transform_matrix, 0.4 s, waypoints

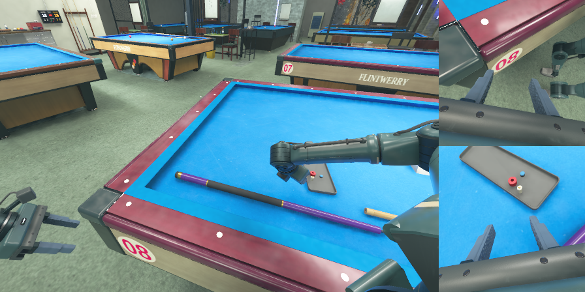R 439 -482 73, 18 -62 -76, -97 -25 -2, 60. L 499 217 80, 0 -65 -76, -100 0 0, 62. Base. Head -24 36. Camera 109 -35 553, 74 -33 -59, -41 -91 0
right matrix: 0.175 -0.968 0.177 0.439 -0.745 -0.248 -0.620 -0.482 0.644 -0.023 -0.765 0.073; gripper: 0.060
left matrix: 0.002 -1.000 -0.002 0.499 -0.764 0.000 -0.645 0.217 0.645 0.003 -0.764 0.080; gripper: 0.062
base: 0.000 0.000 0.000
head: -0.418 0.627

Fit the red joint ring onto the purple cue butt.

right matrix: 0.471 -0.764 0.440 0.423 -0.571 -0.645 -0.508 -0.556 0.672 -0.012 -0.740 0.071
left matrix: 0.001 -1.000 -0.002 0.499 -0.764 0.000 -0.645 0.217 0.645 0.002 -0.764 0.080
head: -0.416 0.627
